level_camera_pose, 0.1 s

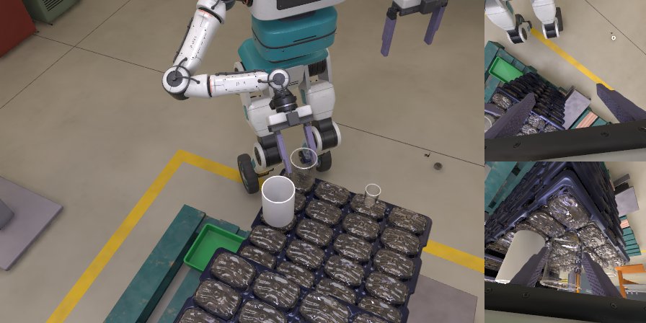R 109 961 755, 21 70 -68, 95 0 30, 72. L 419 732 995, 0 100 0, 95 0 31, 128. Camera 1641, -5 78 63, 100 7 0
R527740439521570432595500530072 L605683499500600500595500531128

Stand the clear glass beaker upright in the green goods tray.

R527740439521570432596500529063
